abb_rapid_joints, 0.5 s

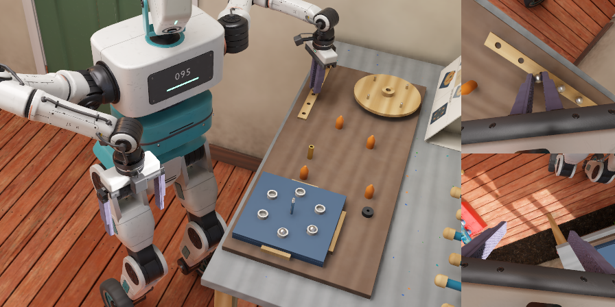R joints -22 128 28 125 120 -72 47, 349 -280 181, 0 0 -100, 0 100 0, 128. L joints 97 138 -97 124 -95 91 -120, 120 553 63, 0 0 -100, -96 27 0, 18. Torso joints 362. Base. Camera 1240 -733 1312, -56 47 -68, 61 79 4
T_ROB_R: MoveAbsJ [-22.0,128.2,28.5,125.2,120.3,-71.6,47.0], vmax, fine, tool0;
T_ROB_R: g_MoveTo 128.0;
T_ROB_L: MoveAbsJ [96.8,138.2,-96.8,124.0,-95.2,91.1,-119.8], vmax, fine, tool0;
T_ROB_L: g_MoveTo 18.3;
Set_torso [362.0];
Set_base [0.0,0.0,0.0];

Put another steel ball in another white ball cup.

T_ROB_R: MoveAbsJ [-22.5,128.2,28.2,125.5,119.7,-70.9,47.3], vmax, fine, tool0;
T_ROB_L: MoveAbsJ [99.8,121.4,-95.2,129.8,-91.5,95.9,-97.3], vmax, fine, tool0;
T_ROB_L: g_MoveTo 10.3;
Set_torso [366.5];
Set_base [-0.1,0.0,0.0];
